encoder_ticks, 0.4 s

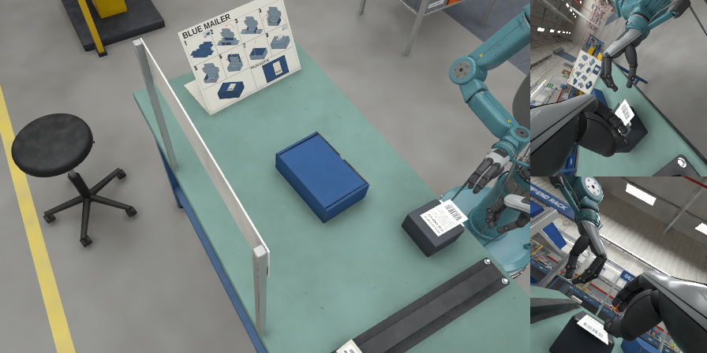R joints 35 20 -83 106 -61 -70 100, 466 25 133, 79 26 -55, 57 1 82, 26, tips 15 26 124, 21 67 126, 4 67 126. L joints 71 47 -75 101 82 -50 -42, 512 144 147, 31 3 -95, -11 99 0, 6, tips 15 -37 125, 21 -58 126, 4 -57 125. Torso joints 352. Base. Camera 1300 308 1135, -27 -49 -83, -88 47 0
2449,2273,1103,3249,1352,1255,3183,26,15,26,124,21,67,126,4,67,126,2857,2587,1194,3197,2981,1477,1575,6,15,-37,125,21,-58,126,4,-57,125,352,0,0,2048

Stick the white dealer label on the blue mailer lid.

2434,2231,1097,3121,1300,1287,3271,26,15,26,124,21,67,125,4,67,126,2857,2586,1194,3197,2981,1477,1575,6,15,-37,124,21,-57,126,4,-58,125,352,0,0,2048
